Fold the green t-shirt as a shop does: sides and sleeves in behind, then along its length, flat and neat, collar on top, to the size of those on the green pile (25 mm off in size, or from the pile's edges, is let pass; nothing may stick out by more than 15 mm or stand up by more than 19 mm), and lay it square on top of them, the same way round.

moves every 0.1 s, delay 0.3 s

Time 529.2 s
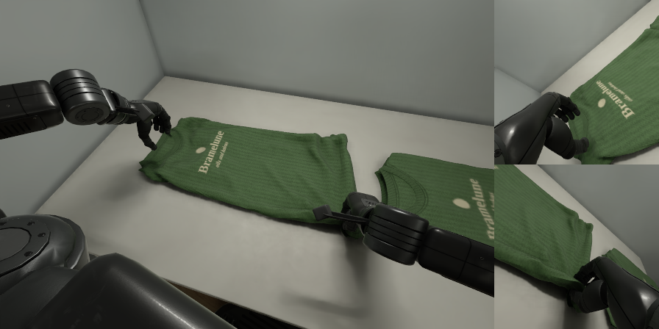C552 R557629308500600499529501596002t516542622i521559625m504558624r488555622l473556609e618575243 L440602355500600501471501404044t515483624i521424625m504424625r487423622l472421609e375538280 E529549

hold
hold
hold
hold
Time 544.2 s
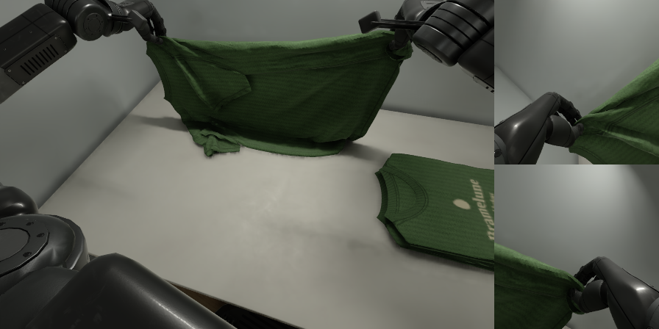C552 R578555378517583554524444579001t516543622i521559625m504559625r487554622l473555609e605545266 L439564411514588546474548416000t517457622i521441625m504443625r487447622l472445609e385548303 E529549

R500498498 L500498498
L500498497
hold
L500498498
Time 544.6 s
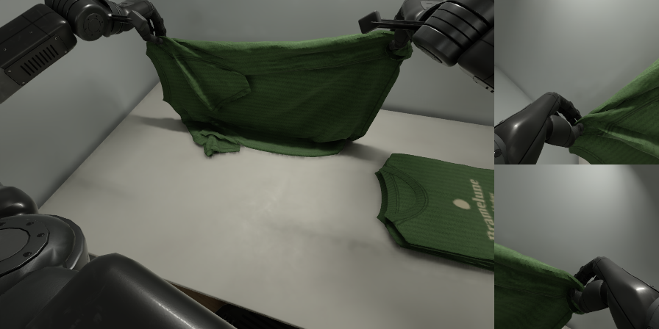C552 R578555378517583554524444579001t516543622i521559625m504559625r487554622l473555609e605545266 L439564411514588546474548416000t517457622i521441625m504443625r487447622l472445609e385548303 E529549

hold
hold
hold
hold
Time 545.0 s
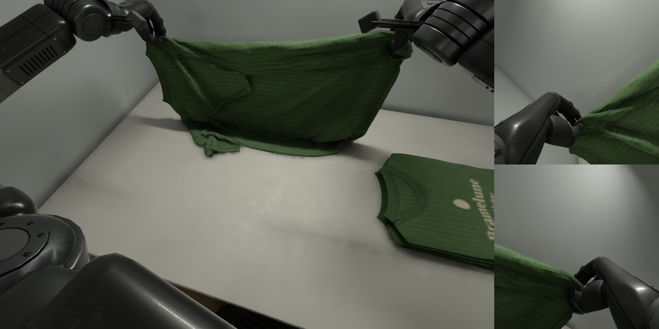C552 R578555378517583554524444579001t516543622i521559625m504559625r487554622l473555609e605545266 L439564411514588546474548416000t517457622i521441625m504443625r487447622l472445609e385548302 E529549

hold
hold
hold
hold
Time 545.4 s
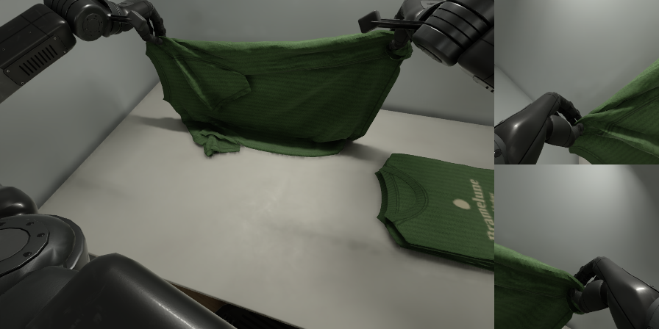C552 R578555378517583554524444579001t516543622i521559625m504559625r487554622l473555609e605545266 L439564411514588546474548416000t517457622i521441625m504443625r487447622l472445609e385548302 E529549

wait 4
R501495497 L500494497
R500491494501500500500 L499490495501500499500
R499485491502500500500 L499484493502500499500
R498481489 L499480491502500499500
R498476486502500500500 L498476489503500499500
R497474484502500499500 L497473487504500499500
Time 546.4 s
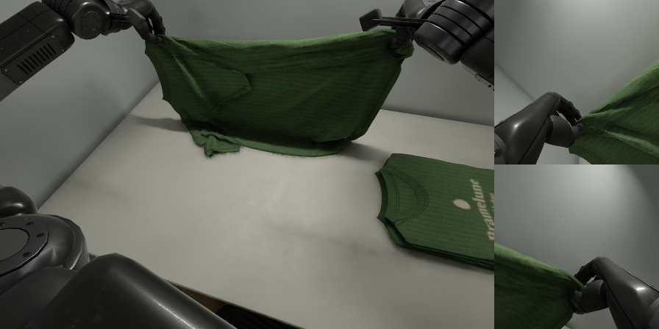C552 R578554378517583554524444579001t516543622i521559625m504559625r487554622l473555609e606545265 L439562410514587546475549416000t517457622i521441625m504443625r487447622l472445609e385548302 E529549

R496473482502500499500 L496472485504500499500
R495473481503500499500e505484493 L496471485504500499500
R495474480e504485494 L496472484504500499500
R495474480502500500500e504488494 L496473484504500498500
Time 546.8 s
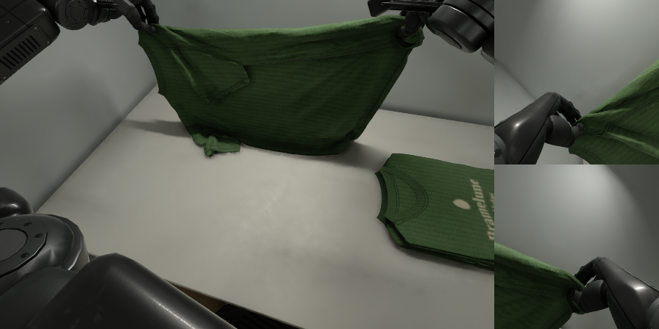C552 R577544372517581556523441577001t516543622i521559625m504559625r487554622l473555609e608540263 L438553406516585551475553419000t517457622i521441625m504443625r487447622l472445609e382545298 E529549

R495475479502500500500e504491494 L496474483504500498500
R496475479503500499500e504488493 L496475483504500499500
R495476478503500499500 L495474481504500499500
R494477476503500499500 L495475480504500499500
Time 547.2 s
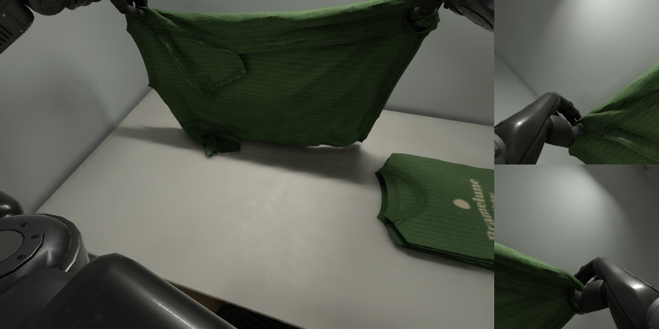C552 R574534365518579559523438575001t516543622i521559625m504559625r487554622l473555609e610535260 L436542400517582555477558422000t517457622i521441625m504443625r487447622l472445609e380543293 E529549

R494477475503500499500 L495477480504500499500e494499486
R493478475503500499500 L495478480504500499500e494499485
R493478474503500500500 L494478479504500499500
R493479473502500500500 L494478478503500499500
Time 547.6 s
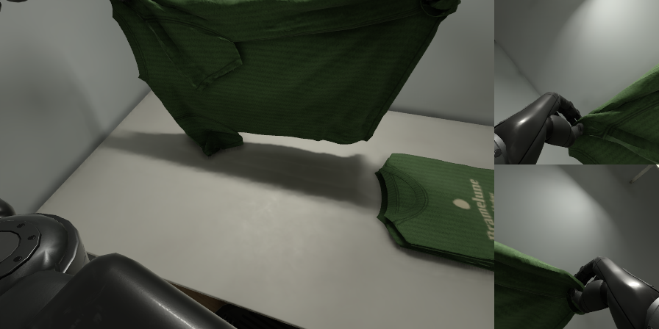C552 R572525357519576562522435573001t516543622i521559625m504559625r487554622l473555609e612531257 L434532393518578560477562425000t517457622i521441625m504443625r487447622l472445609e377541287 E529549

R493479473502500499500 L494479477503500499500
R493480472503500499500 L494479476504500499500
R493480472503500499500e502485490 L493479476504500499500
R493480472503500499500e500484491 L493479476504500499500
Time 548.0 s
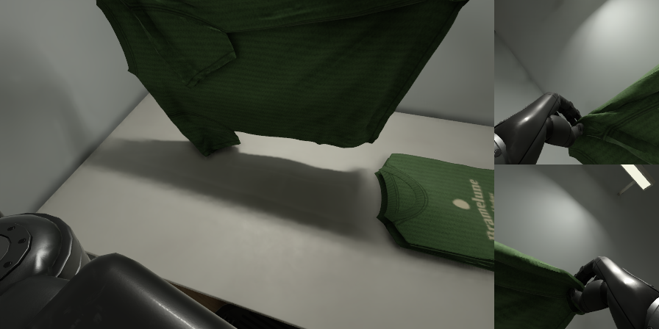C552 R569516347520573565522432570001t516543622i521559625m504559625r487554622l473555609e614527253 L432524386519575563479566428000t517457622i521441625m504443625r487447622l472445609e375540281 E529549

R493480473503501499500 L494480476503500499500
R494482473503500499500 L494481477503500499500
R494482473503500499500 L494481477503500499500
R494483473 L494481476503500499500
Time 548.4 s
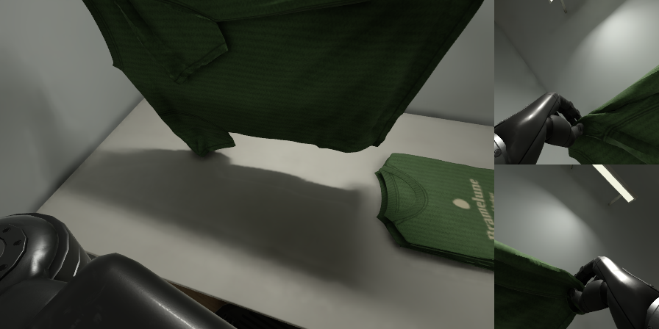C552 R566508336521570568521429567001t516543622i521559625m504559625r487554622l473555609e615522250 L429516376520571568480571432000t517457622i521441625m504443625r487447622l472445609e373539273 E529549

R494485476502500500500 L495483478502500499500
R495487480502500500500 L495486482502500499500
R497490485 L496490487
R499493490501500500500 L498493491501500500500
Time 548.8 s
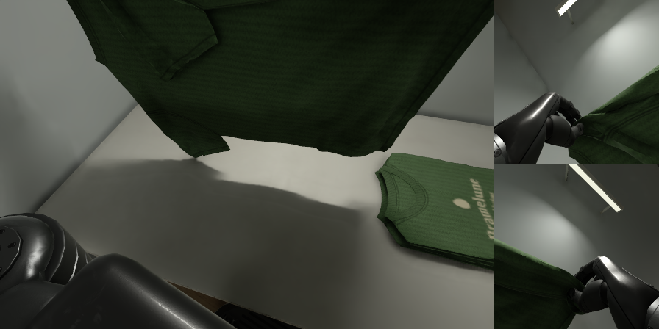C552 R563501325522568570520426565001t516543622i521559625m504559625r487554622l473555609e615518247 L426508367521568570481574435000t517457622i521441626m504443625r487447622l472445609e372539266 E529549

R501497495 L500495495
hold
R502499500
hold
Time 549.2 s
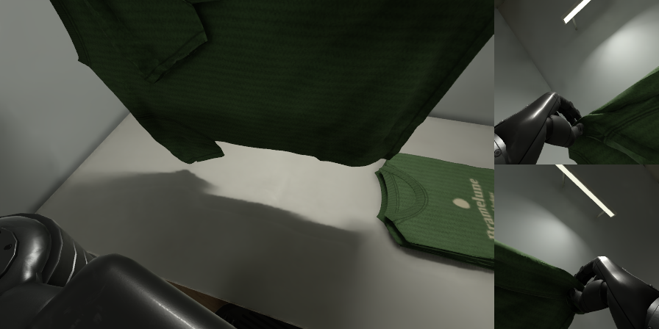C552 R561497320522566572520425563001t516543622i521559625m504559625r487554622l473555609e615516246 L424505362522566572481575436000t517457622i521441626m504443625r487447622l472445609e372539263 E529549

hold
hold
L502499500
R502500501 L503499501
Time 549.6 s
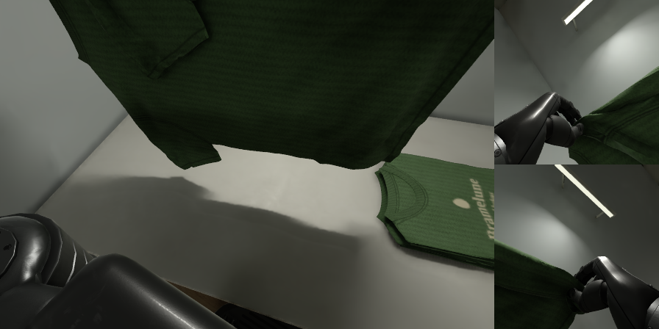C552 R561497320522566572520425563001t516543622i521559625m504559625r487554622l473555609e615516245 L424505362522566572481575436000t517457622i521441626m504443625r487447622l472445609e372539263 E529549

hold
L502499501
hold
R502500500
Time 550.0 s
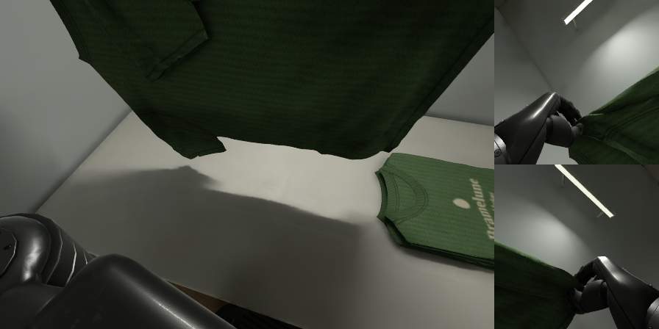C552 R561497320522566572520425563001t516543622i521559625m504559625r487554622l473555609e615516246 L424505362522566572481575436000t517457622i521441626m504443625r487447622l472445609e372539264 E529549

hold
hold
hold
hold
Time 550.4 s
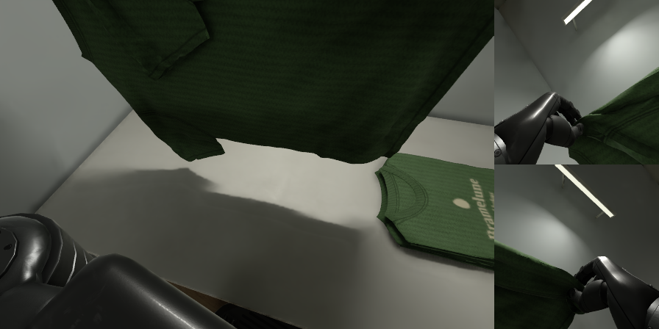C552 R561498320522566572520425563001t516543622i521559625m504559625r487554622l473555609e615516246 L424505362522566572481575436000t517457622i521441626m504443625r487447622l472445609e372539264 E529549

hold
hold
hold
hold
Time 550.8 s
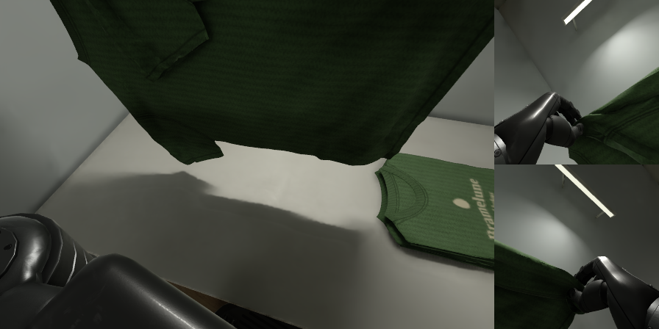C552 R561498320522566572520425563001t516543622i521559625m504559625r487554622l473555609e615516246 L424505362522566572481575436000t517457622i521441626m504443625r487447622l472445609e372539264 E529549

hold
hold
hold
hold
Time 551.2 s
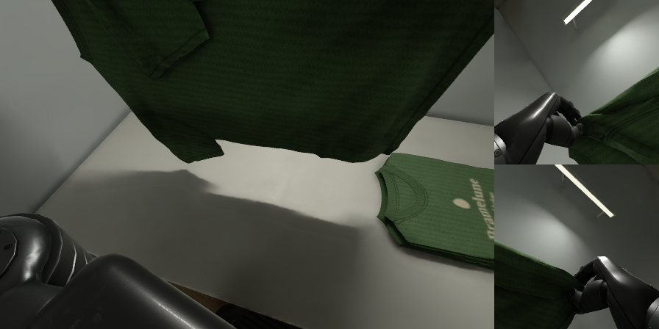C552 R561498320522566572520425563001t516543622i521559625m504559625r487554622l473555609e615516246 L424505362522566572481575436000t517457622i521441626m504443625r487447622l472445609e372539264 E529549

hold
hold
hold
hold
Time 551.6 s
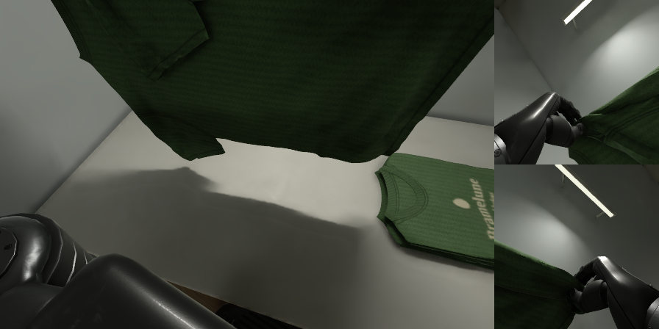C552 R561498320522566572520425563001t516543622i521559625m504559625r487554622l473555609e615516246 L424505362522566572481575436000t517457622i521441626m504443625r487447622l472445609e372539264 E529549

hold
hold
hold
hold
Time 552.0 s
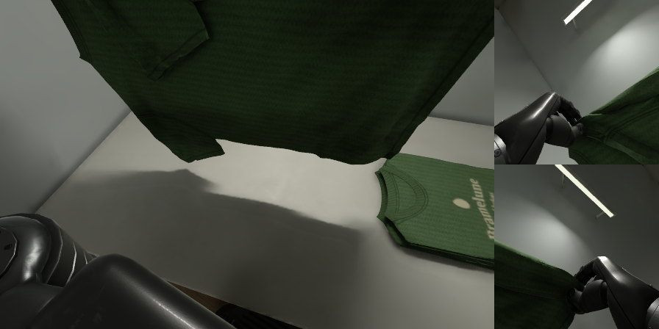C552 R561498320522566572520425563001t516543622i521559625m504559625r487554622l473555609e615516246 L424505362522566572481575436000t517457622i521441626m504443625r487447622l472445609e372539264 E529549

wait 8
R502504500 L501503500
R502510500e502502498 L501506500
R502517501499500500500 L502511500
R502521501 L503514501499501501500
R502526502499500500500 L502518502
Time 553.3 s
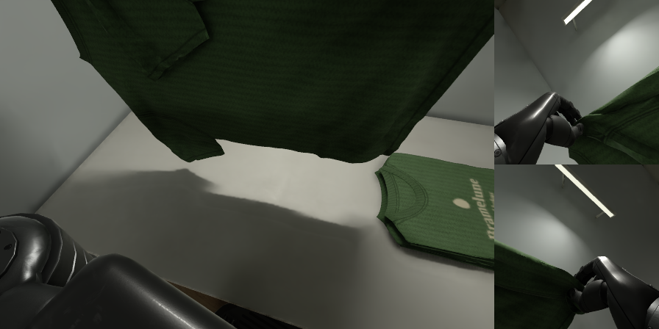C552 R561499320522566572520425563001t516543622i521559625m504559625r487554622l473555609e616517245 L424506362522566572481575436000t517457622i521441626m504443625r487447622l472445609e372540263 E529549

R503529504499500500500 L502520503
R504528506498500500500 L503520505499500501500
R504524507498500501500 L504518507498500501500
R506521511498500501500 L505517510498500501500
